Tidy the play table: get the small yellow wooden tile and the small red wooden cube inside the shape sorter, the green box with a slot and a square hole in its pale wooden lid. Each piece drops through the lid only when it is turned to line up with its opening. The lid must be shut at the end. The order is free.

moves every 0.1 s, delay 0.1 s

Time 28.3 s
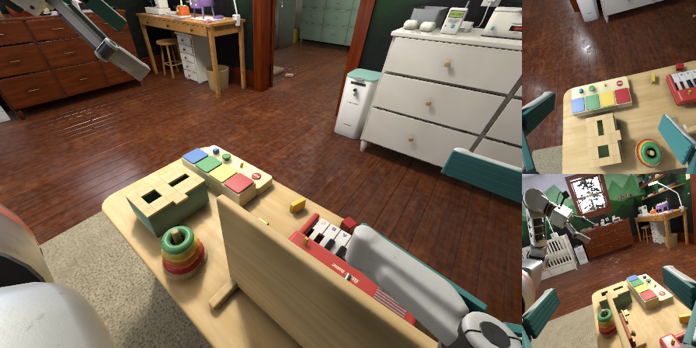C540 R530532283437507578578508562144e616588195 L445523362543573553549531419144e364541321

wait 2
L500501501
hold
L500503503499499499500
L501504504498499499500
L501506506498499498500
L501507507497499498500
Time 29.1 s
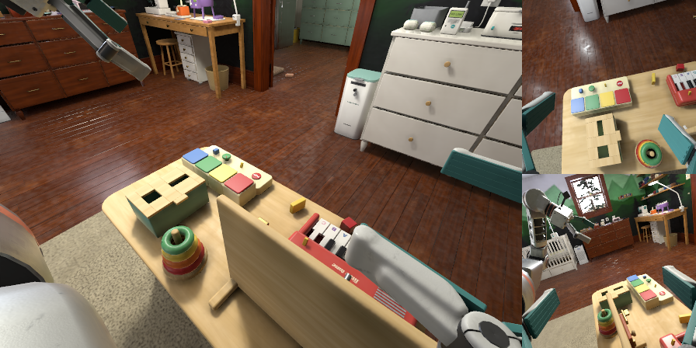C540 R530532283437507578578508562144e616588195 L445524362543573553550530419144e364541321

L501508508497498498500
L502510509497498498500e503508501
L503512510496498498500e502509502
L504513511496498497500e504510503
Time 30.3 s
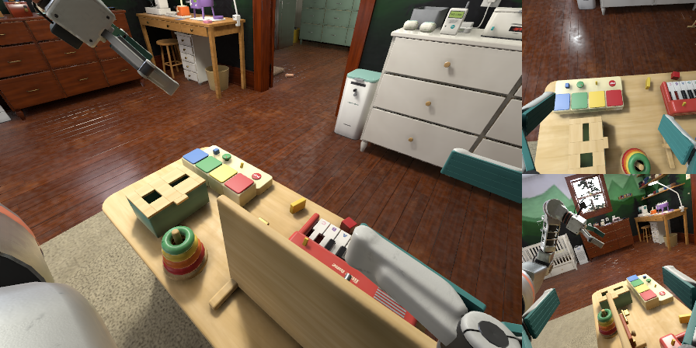C540 R530532283437507578578508562144e616588195 L450538373547576544558512419144e367550322

L519527514493498495500e509516506
L522529513493498495500e511516507
L525531512492499496500e512517508
L527530510493499496500e514516509
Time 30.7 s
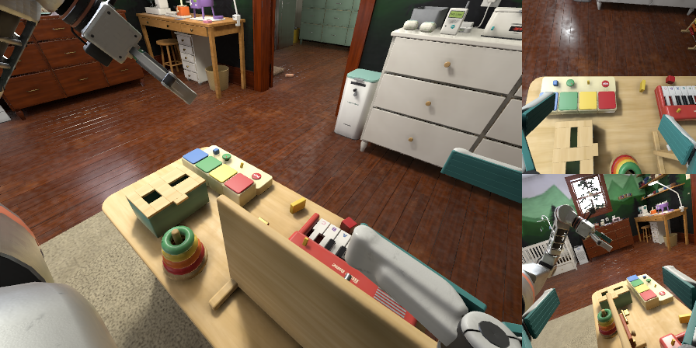C540 R530532283437507578578508562144e616588195 L456547378550577539560501420144e369555324

L530530509493500496500e517516511
L533531508493500496500e517516511
L537532507492501496500e519515512
L539531504493501496500
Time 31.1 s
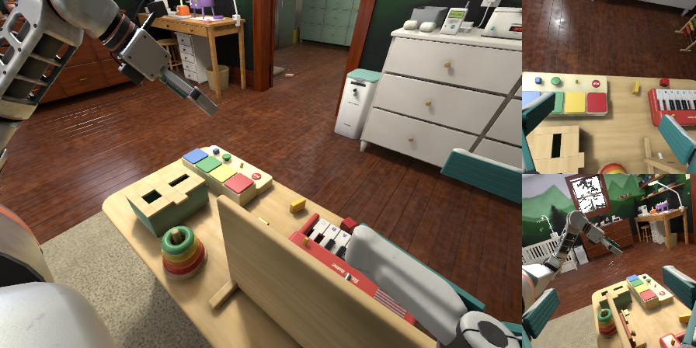C540 R530532283438507578578508562144e616588195 L465557382553578532560492421144e374559328

L541530502493501496500
L543531500494501497500e522512513
L545530499494502498500e523509514
L546530497495502499500e524507514
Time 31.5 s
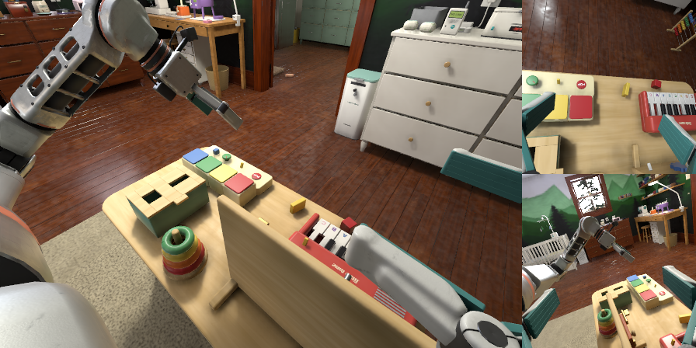C540 R530532283438507578578508562144e616588195 L479568383556579525559483421144e381563332

L546528495495503499500e524505514
L546528493496503499500e523503513
L545527492496503500500e524501514
L544526491497503500500e523498513
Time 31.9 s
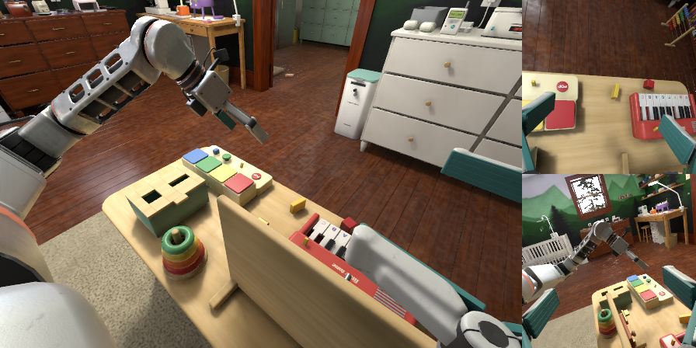C540 R530532283438507578578508562144e616588195 L494577381557580518557478421144e389565337

L542525490498503501500e525496513
L540525489498503502500e524494513
L539524489499503502500e524492513
L536524489499502503500e523490512
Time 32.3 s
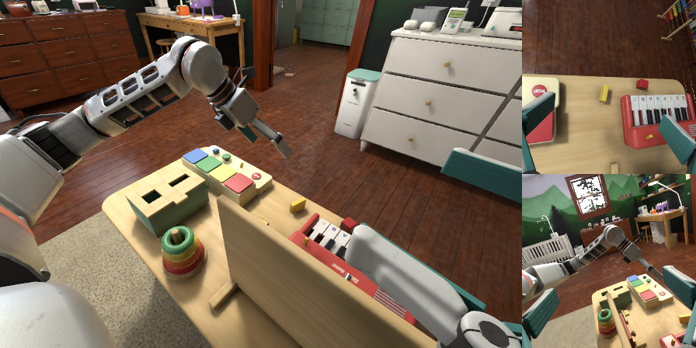C540 R530532283437507578578508562144e616588195 L508586378556582514554476420144e398564342

L533523490500502503500e522489511
L529521491501502504500e521487510
L526521492502502504500e520486510
L523521494502502504500e519485509
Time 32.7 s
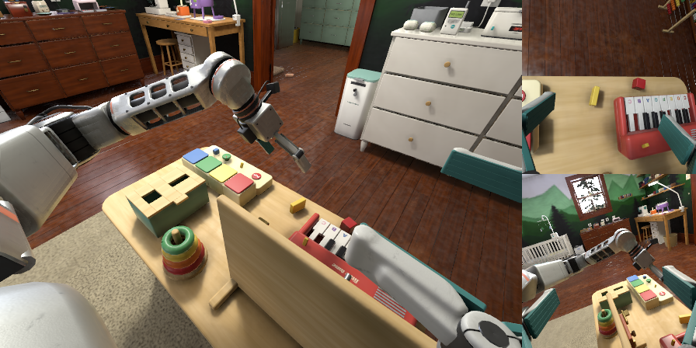C540 R530532283437507578578508562144e616588195 L518593376554584512553477419144e406560346

L519519495502501504500e517485508
L516517497503501504500e517484507
L513517499503501504500e516483507
L511516501504501505500e515483506
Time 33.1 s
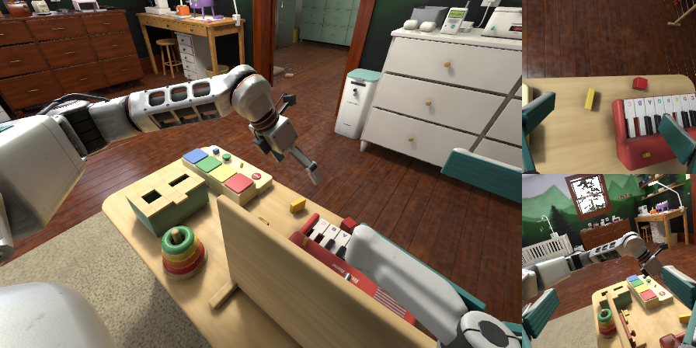C540 R530532283437507578578508562144e616588195 L526601373549586513553482417144e412555349

L509515503504500505500e515482506
L506513504504500504500e514482505
L504511504504500504500e511484504
L502511505503500504500e509485503
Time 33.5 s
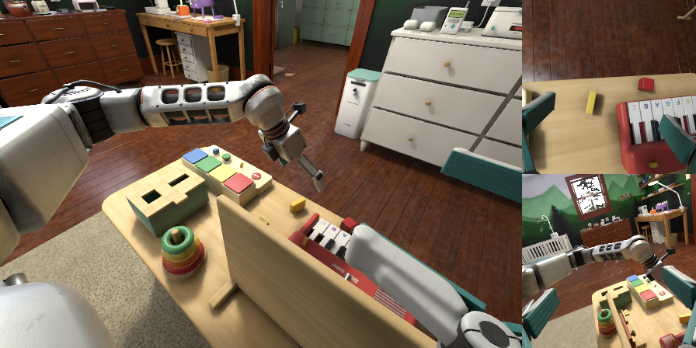C540 R530532283437507578578508562144e616588195 L530605374544588516553489416144e417549351

L501510506503499504500e509486502
L500508507503499503500e508486502
L500507507503499503500e508487502
L499506506503500503500e505489501
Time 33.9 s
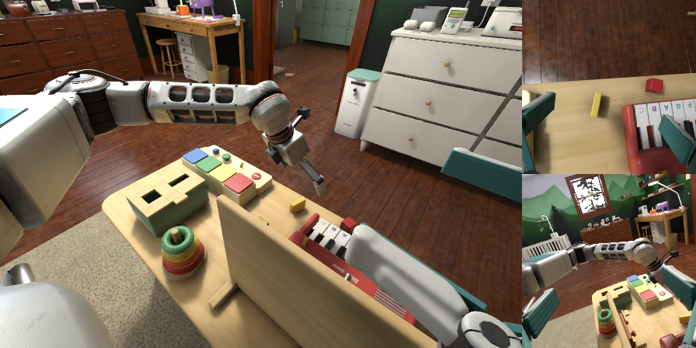C540 R530532283437507578578508562144e616588195 L530609376541589520554494416144e420545352

L499505506503500502500e505491501
L498503506503500502500e502492500
L498503505e504493501
L499503504501499501500
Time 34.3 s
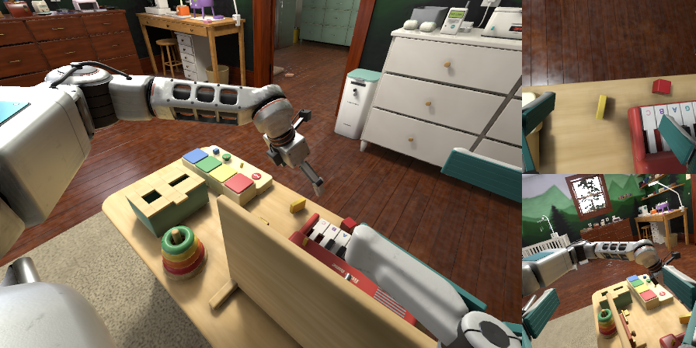C540 R530532283437507578578508562144e616588195 L530611378538590523554498416144e422541352

L499502502
hold
hold
hold
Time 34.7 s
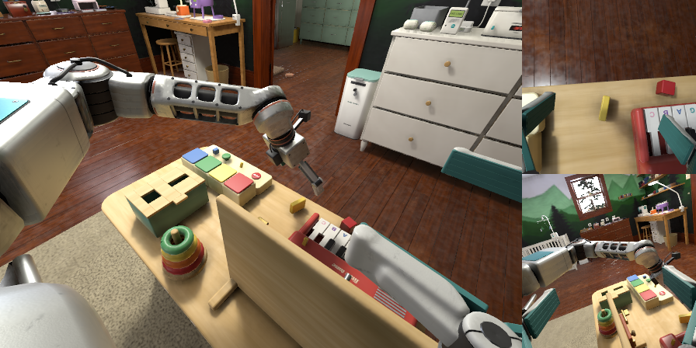C540 R530532283437507578578508562144e616588195 L529611379537590524555499416144e422540352

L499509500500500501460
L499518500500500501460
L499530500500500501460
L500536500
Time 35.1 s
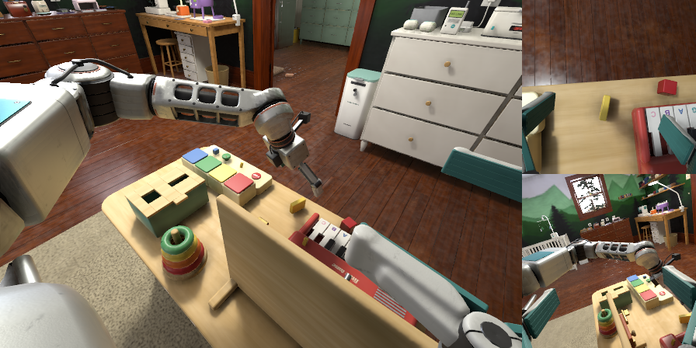C540 R530532283437507578578508562144e616588195 L529613379537590524555500416144e423541352

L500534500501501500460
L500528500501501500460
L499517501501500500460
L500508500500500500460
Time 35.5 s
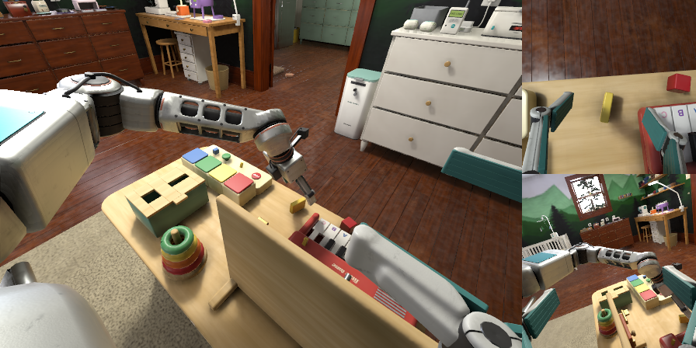C540 R530532283437507578578508562144e616588195 L529624379536590524554500416103e424546352

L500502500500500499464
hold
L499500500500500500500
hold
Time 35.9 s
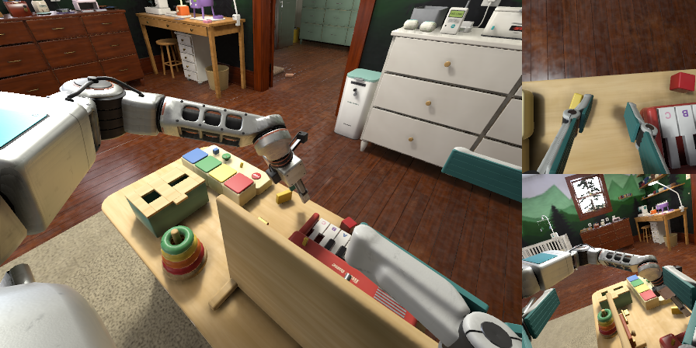C540 R530531283437507578578508562144e616588195 L529626379537590524554500416050e424547352

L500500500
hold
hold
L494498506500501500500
